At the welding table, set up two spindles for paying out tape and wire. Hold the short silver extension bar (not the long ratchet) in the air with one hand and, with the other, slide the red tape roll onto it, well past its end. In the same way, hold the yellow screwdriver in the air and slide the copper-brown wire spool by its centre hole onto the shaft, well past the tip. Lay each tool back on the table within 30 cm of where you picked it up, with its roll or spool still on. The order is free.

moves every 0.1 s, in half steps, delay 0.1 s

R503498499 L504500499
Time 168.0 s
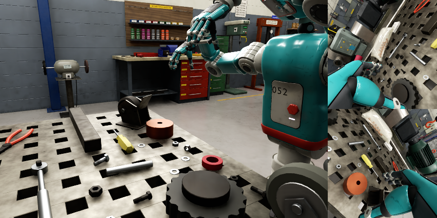C516 R516519450500600500412500453064t510492581i514569582m503570583r492570580l481569568e557518490 L521501380500600500588500548064t510508581i514431582m503430583r492430580l481431568e571479349

hold
Re487510494
Re482516490 L503498499
Re482518490
Re484516491
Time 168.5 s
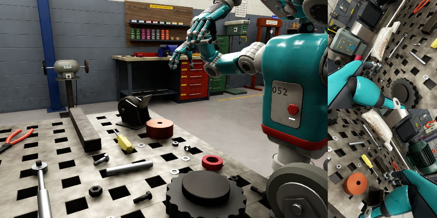C516 R516519450500600500412500452064t510492581i514569582m503570583r492570580l481569568e555520489 L522501380500600500588500548064t510508581i514431582m503430583r492430580l481431568e571479349

Re481516487
Re481516487
R499502497497504501500t500512501i500488501m500488500r500488500l500491504 L505504497502502501500
R487510494492510504500 L509512497502504501500
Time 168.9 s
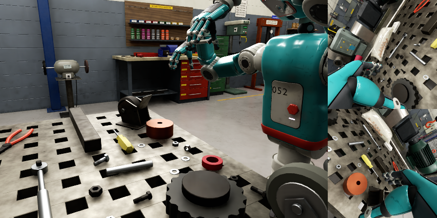C516 R516519450500600500412500453064t510492581i514569582m503570583r492570580l481569568e551524486 L521501380500600500588500548064t510508581i514431582m503430583r492430580l481431568e571480349

R477520488485516506500t500512500i500489500m500489500r500489500l500491503 L515522494504508501500
R466530482480522508500t500508500i500493500l500492501 L519532494506512502500
R459534478478526510500t500504500i500497500m500495500r500495500 L519538494508514502500
R457534477477528511500t500505500m500499500 L519540494506514502500
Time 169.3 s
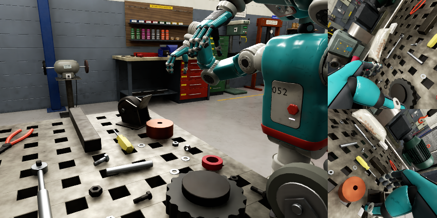C516 R511523448496599491407493463040t510507582i514555583m503557583r492557581l481557572e552528485 L523505380499600503590499543064t510508581i514431582m503430583r492430580l481431568e572482345

R459534476478530510500t501519496i500492499m500495499 L516538495506514502500
R460534474478530510500t500508499i500496499m500497499e499518491 L516538497506514502500
R461532470479530508500t500495500i500501500m500499500e493514489 L516538497508514502500
R462532469479530508500i500504500e489506490 L517540499508514502500
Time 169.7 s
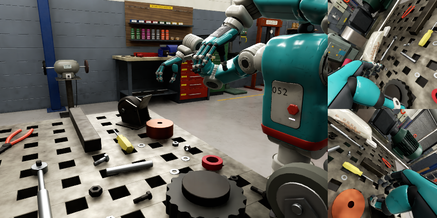C516 R501530442486596477403482485021t510520581i514549583m503552582r492553580l481554572e553532484 L526513379499600507594499533064t510508581i514431582m503430583r492430580l481431568e574488338

R464532467480532508500 L517540499506514500500
R465532465483534507500 L515538501506514500500
R467530460484534505500 L512538502506514502500
R468530458484534503500 L511538504506514502500
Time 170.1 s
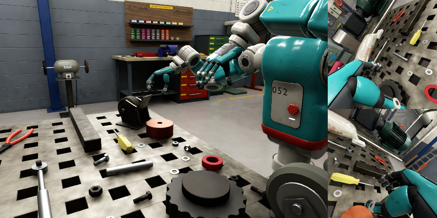C516 R492537435475591468403477510034t510509582i514553583m503553583r492553580l481554572e550533482 L529522379499599512597498523064t510508581i514431582m503430583r492430580l481431568e575494333

R470530457485536501500 L513538506508514502500
R471528453487536500500 L512538508508514502500
R476526444488536498500 L510538508506514502500
R480524439490536497500 L510538509506514502500
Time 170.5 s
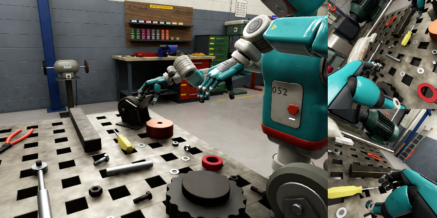C516 R485544426465587466410478537034t510509582i514553583m503553583r492553580l481554572e541535474 L531530380499599517599499513064t510508581i514431582m503430583r492430580l481431568e577500330

R483520436491536495500 L509540511508516502500
R486518432494536494500 L508540513508516502500e504524493
R491514430497534491500 L508538513506514502500e501526498
R496510429497534489500 L508538515506514502500e501528498
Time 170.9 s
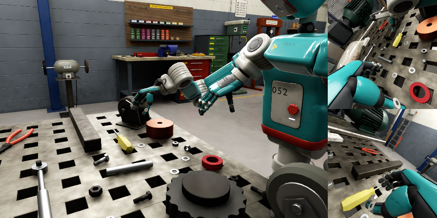C516 R480548413460587470422485561034t510509582i514553583m503553583r492553580l481554572e534543454 L532539383499598522600500502064t510508581i514431582m503430583r492430580l481431568e577506329

R499508426498534487500 L507538517506514502500
R504506423501534484500 L505538518508514502500
R508502423502532480500 L505534516506512502500
R511500422503532478500 L504526514504510501500
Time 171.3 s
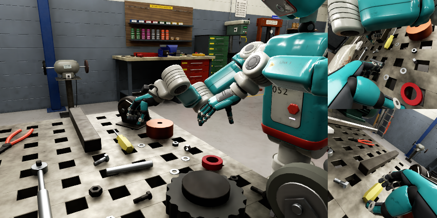C516 R479551397463591480438492578034t510509582i514553583m503553583r492553580l481554572e530541432 L533547386501597526600501492064t510508581i514431582m503430583r492430580l481431568e577512329

R512498432504528482500 L503514509
R512498449504520487500 L503506503502502501500
R511498472501512490500
R508498490
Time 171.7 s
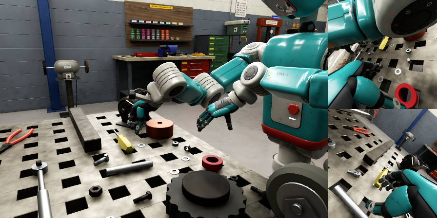C516 R481551383472595489454497589034t510509582i514553583m503553583r492553580l481554572e532530412 L533551388501596528599502487064t510508581i514431582m503430583r492430580l481431568e577515329

hold
hold
hold
hold
R504498506 L501498503
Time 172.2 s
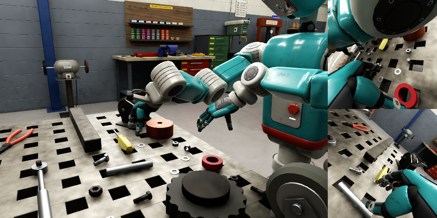C516 R482551381474596489456498590034t510509582i514553583m503553583r492553580l481554572e532528409 L533551388501596528599502487064t510508581i514431582m503430583r492430580l481431568e577515329

R508498509 L503498503
L503498503
hold
hold
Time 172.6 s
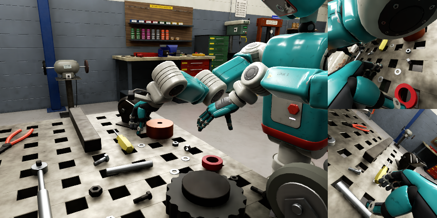C516 R482551382474596489456498590034t510509582i514553583m503553583r492553580l481554572e532529410 L533551388501596528599502487064t510508581i514431582m503430583r492430580l481431568e577515329

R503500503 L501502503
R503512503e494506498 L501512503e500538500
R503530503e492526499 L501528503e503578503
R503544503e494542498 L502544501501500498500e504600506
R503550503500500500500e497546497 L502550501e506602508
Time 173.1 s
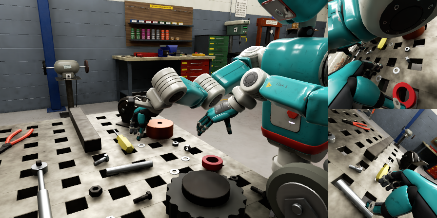C516 R482555382474596489456498590034t510509582i514553583m503553583r492553580l481554572e531532411 L533555388502596528599502487064t510508581i514431582m503430583r492430580l481431568e577523329

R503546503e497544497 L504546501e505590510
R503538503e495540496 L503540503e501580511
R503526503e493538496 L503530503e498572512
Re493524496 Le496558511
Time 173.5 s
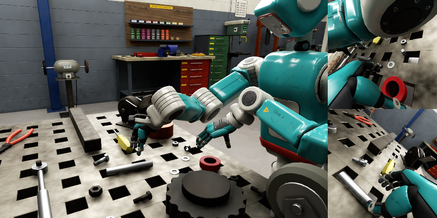C516 R482565382474596489456498590034t510509582i514553583m503553583r492553580l481554572e531542411 L533564388502596529599502487064t510508581i514431582m503430583r492430580l481431568e578542331

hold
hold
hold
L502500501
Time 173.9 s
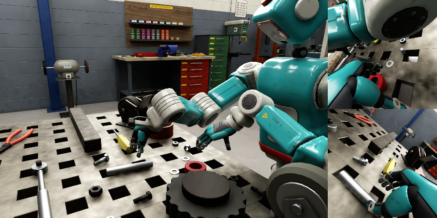C516 R482565382474596489456498590034t510509582i514553583m503553583r492553580l481554572e530546411 L533565388502596529599502487064t510508581i514431582m503430583r492430580l481431568e578549333

hold
R503500505 L497500497499500502500
R498500508497498497500 L490504491499500504500
R495500509496498494500 L477504482497500503500
R496500505497498495500 L457502471493504502500
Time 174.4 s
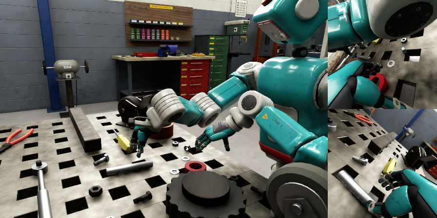C516 R482565382475596489456499590034t510509582i514553583m503553583r492553580l481554572e530546411 L532566387501596528599503487064t510508581i514431582m503430583r492430580l481431568e578549333

R500500500 L448500466491506501500
R504498495501500498500 L452496472491504501500
R508496496503500499500 L468496481494502500500
L485496493
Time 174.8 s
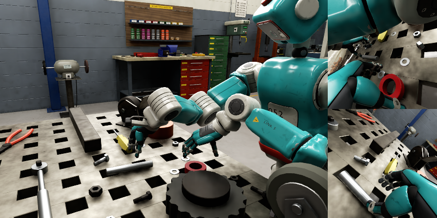C516 R481566382477597487455501589034t510509582i514553583m503553583r492553580l481554572e529544411 L523566381501597523599503484064t510508581i514431582m503430583r492430580l481431568e576546333

hold
hold
hold
R500510500 L504510501
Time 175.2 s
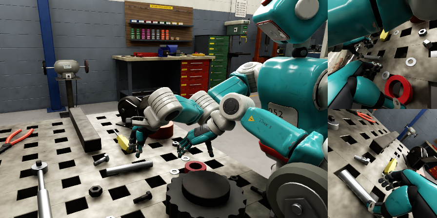C516 R481565382478597488455500589034t510509582i514553583m503553583r492553580l481554572e529544410 L520566380501598522599502484064t510508581i514431582m503430583r492430580l481431568e575546333

R498520499 L504520501500502500500
R496528499 L504528501
R496532499 L504532501
R496532499 L504532501
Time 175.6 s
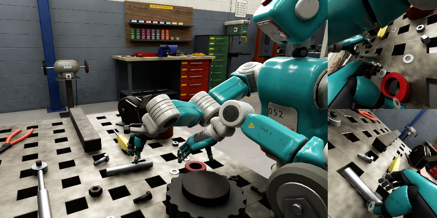C516 R480570381478597489455500589034t510509582i514553583m503553583r492553580l481554572e530544409 L521570380501598522598502483064t510508581i514431582m503430583r492430580l481431568e576547333

R496528501t500506500i500495500m500495500r500495500l501494500 L502528501
R497520501e500486494 L501522503
R501512503i500495500m500495500r500495500l500494500e497486495 L501514503
R503506505t500504500i500495500m500495500r500495500l500495500
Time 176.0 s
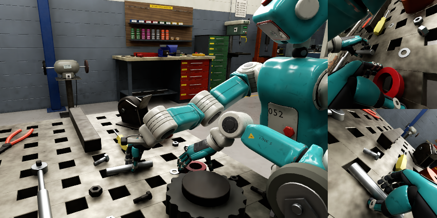C516 R479575380478597489455500589027t510513582i514549583m503549583r492550580l482549572e531544408 L521575380501598522598502483064t510508581i514431582m503430583r492430580l481431568e578550334

Rt500504500i500495500m500495500r500495500l500495500
Rt500504500i500495500m500495500r500495500l500495500 L502502501r500501500
Rt500504500i500495500m500495500r500495500l500495500 Lt500495501i500504501m500505500r500506500l500504502
Rt500499500i500498500m500495500r500495500l500495500 Li500505501
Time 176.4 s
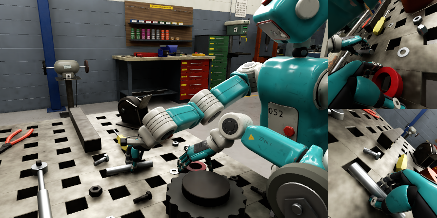C516 R479576380478597489455500589016t510517582i514544583m503543583r492545580l482542572e531543408 L521576380501598522598503483064t510507581i514431582m503430583r492429580l481431568e578551334

Rt500501500m500499500r500493500 Lt500494500i500506500m500505500r500507501
Rt501514496i500494498m500498499 Lt500495500i500504500m500505500r499507501
Rt503525490i499488496m500495498r499498501 Lt500496500i500504500m500505500r499507501l500505502
Rt504531484i499485493m500493496r500499499 Lt500495500i500505500m500505500l500512503
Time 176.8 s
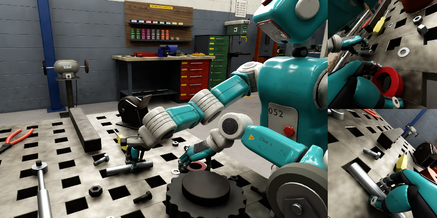C516 R479576380478597489455500589014t510518582i514542583m503541583r492540580l482539572e531543408 L521576380501598522598503483053t510500582i514438583m503437583r492434580l481435570e578551334

Rt503529485i499484493m500492496r500498499 Lt499500500m500499500r499506501
Ri500482493m501491496r500497499l500498500 Lt500498500i500499500m500501500r500508501l501503501
Ri502481492r500498499 Lt501485500i500504500m500504500r500507501l500497500
Rt501527486 Lt502472497i500511500m500507499r499504500
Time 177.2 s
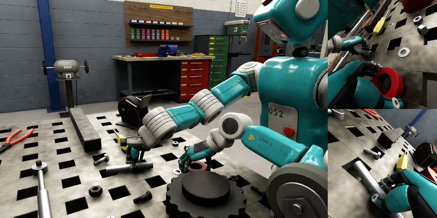C516 R479576380478597489455500589012t512520582i516543583m503541582r492540580l481538572e531543408 L521576380501598522598503483052t510500582i514439583m503438583r492439580l482445573e578551334

Ri496483492r500499500l501497499 Lt502467494i499517499m500510499r500504500
hold
Lt501469493i500519498m500513499r500506500l500502500
hold
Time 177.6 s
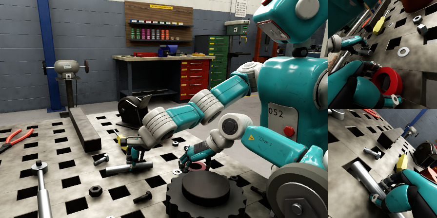C516 R479576380478597489455500589012t512520582i511542582m503541582r492540580l481537572e531543408 L521576380501598522598503483048t511497582i513440583m503438582r492441580l481442572e578551334

Lt501469493
Rt500528485i502482493l501500500
hold
hold
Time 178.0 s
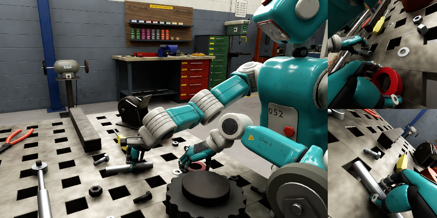C516 R479576380478597489455500589012t512519582i514542583m503541582r492539580l482537572e531543408 L521576380501598522598503483048t511497582i514441583m503438582r491441580l481444572e578551334

hold
Rt499528486i497483493
hold
Lt500468493m500512499r501505500
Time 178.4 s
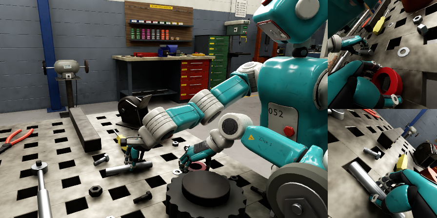C516 R479576380478597489455500589012t511519582i517541583m503540582r492540580l483538572e531543408 L521576380501598522598502483048t511497582i514441583m503438582r491441580l481444572e578551334

hold
Rt500530485i495486494m500494498
hold
hold
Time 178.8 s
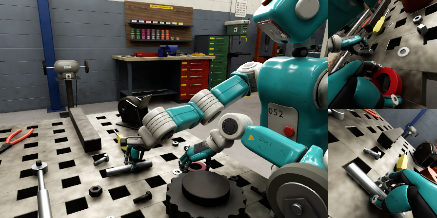C516 R479576380478597489455500589012t510518582i517540583m503540583r492540580l483539572e531543408 L521576380501598522598502483048t511497582i514441583m503438582r492441580l481444572e578551334

R505486504t502530484i497485493m500493497l500497499 L502486501
R505472504 L504470501
R504460506e491482510 L506458502503498503500
R506456508497496501500t500522491i500488496m500495498l501498500 L510454503509494505500
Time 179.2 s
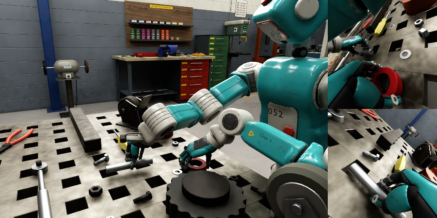C516 R478573380478597488455500589012t510519582i513541583m503541583r492540580l482538572e530542408 L521573380501598522598502483048t510497582i514441583m503438583r492441580l481444572e577550334

R506464513496490501500t501524489i500486495m500494497 L516462503516490509500
R508478515496482501500t502527487i500485494m500493497 L518470502523486514500
R506488519496476501500t502529485i499483492m500492496r501498499l501497499 L520478502527484515500
R506490521493472502500 L520482502529484514500
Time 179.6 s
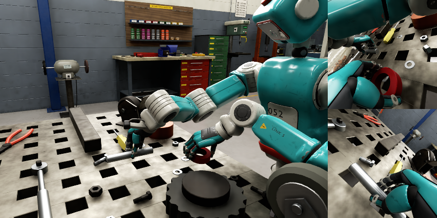C516 R479567382479596484447502585013t510519582i515542583m503541583r492540580l482539573e527543414 L523565380492594534599512492048t510497582i514441583m503438583r492441580l481444572e580549331

R508490521493470502500l500497499 L519484500529484514500
R508492520493470502500i493487494m500494498r500499500 L518484497529482514500
R510492516495468503500 L516486497530482512500
R510490514494468504500t504531483 L514486496530482510500
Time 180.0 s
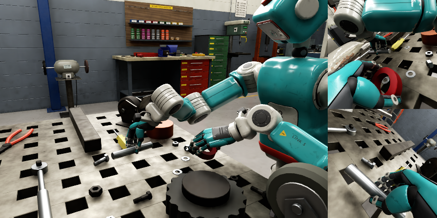C516 R480566386482595475430505571013t509518582i514540582m503540583r492540580l482539572e525548424 L526561380477583551597522508048t510497582i514441583m503438583r492441580l481444572e588554329

R512490514494468504500t505529485m500493496r500496499 L512486496530482510500
R513490513494468504500 L512486496530482510500
R512490508495466503500i503482493m501491496 L511486493531482508500
R513490506495466503500 L508488490532482506500
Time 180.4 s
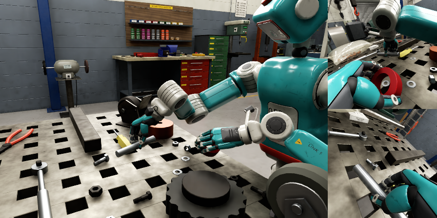C516 R482564388486593467415505552012t511520582i510543583m502541583r492538580l482536572e525551433 L528558379465568564594525526048t510497582i514441583m503438583r492441580l481444572e596559330

R515488507494466504500 L506488489532484506500
R517488506494466506500 L506488489532484506500
R518488504496464507500 L504488489532482504500
R516488501496464507500 L502488488533482502500e517514512
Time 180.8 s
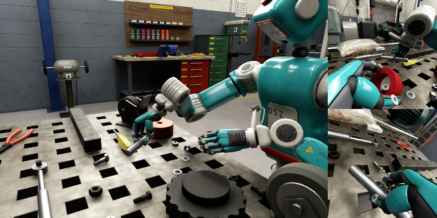C516 R485562388491592461404503529012t511520582i516542583m503540583r492538580l482537572e526553440 L529556377454550573588520542048t510497582i514441583m503438583r492441580l481444572e602563332

R519488500496464507500 L501490485533484502500i498518499r502505500e513512511
R520488498496464507500 L499490485533484502500e512516514
R520488496496464507500t501528486i497482492m500492496 L497490484534484500500e508518520
R521486494496466507500 L495490482534484499500e506516521
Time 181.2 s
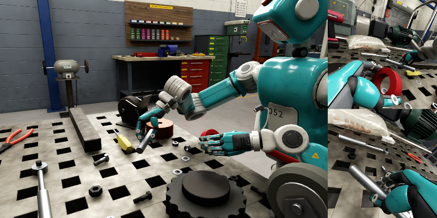C516 R489560388498590457400499503012t511520582i516542583m503540583r492538580l482537572e527553446 L528553374444531577582509556048t510497582i513441583m502438583r493441580l481444572e606567335

R523486495498466508500 L494490479534486499500e504516520
R523486493498464508500 L494490479534486499500e501514521
R522486490496464507500 L492492479534486499500
R524486491496464507500 L490492478535486497500
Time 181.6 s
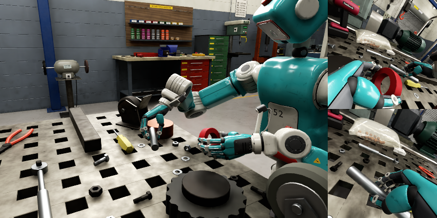C516 R493557386504589455403493478012t510519582i517541583m504540583r492538580l482538572e527553450 L526551370436513576576493565048t510497582i513441583m502438583r493441580l481444572e608570340

R525488489497464510500 L489492477535486497500
R525488487497464510500 L487492477535486495500
R526486485497464510500t504529485m499493497l502497499 L485492474537486495500
R528484486497464510500 L485492474535488495500
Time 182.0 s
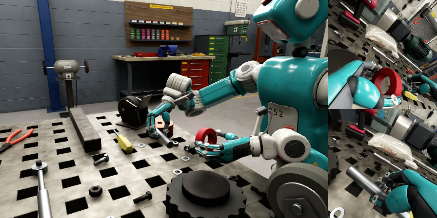C516 R498555384511588455413487453012t510518582i517541583m504540583r492538580l482538572e528552453 L523549364429496570569474568048t510497582i513441583m502438583r493441580l481444572e606573344

R528484484497464510500 L488494479528490497500
R526486483497466510500i496483492m501494497l500498499 L492494485520494498500
R523488487496472507500 L498496493511496499500
R518490491497480503500
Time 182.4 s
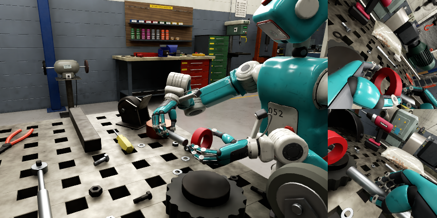C516 R503553380516588456428480434012t510518582i517541583m503539582r492538580l482538572e527551452 L520548360425485564564460566048t510497582i513441583m502438583r493441580l481444572e604574348

R510494495499490502500
hold
hold
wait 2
Rt504530484i497482491l501499500
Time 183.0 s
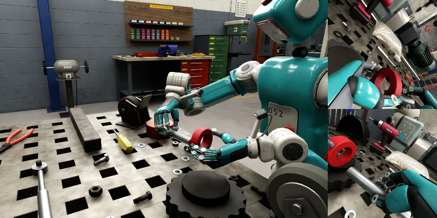C516 R505552379518588456433479429012t510519582i517541583m503540582r492538580l482538572e527551452 L520548360424485563563459566048t510497582i513441583m502438583r493441580l481444572e604574348

R501498498
R501498496t505529485i498482492
Ri501484494l499499500
hold
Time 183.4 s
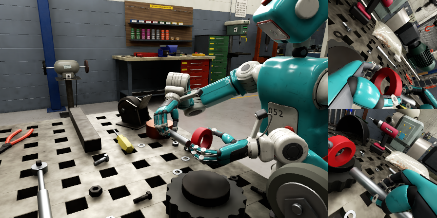C516 R505552379518588456433479429012t510519582i512542583m503540583r492537580l483537572e527551451 L520548360424485563563459566048t510497582i513441583m502438583r493441580l481444572e604574348

Rt503528485i500482492
Lt500469493i500518498m501512499r500505500
R499492502501500498500 L507492498501502498500
R494482504500500494500t502527486i499480491m500492496l501499500 L518478495506504496500
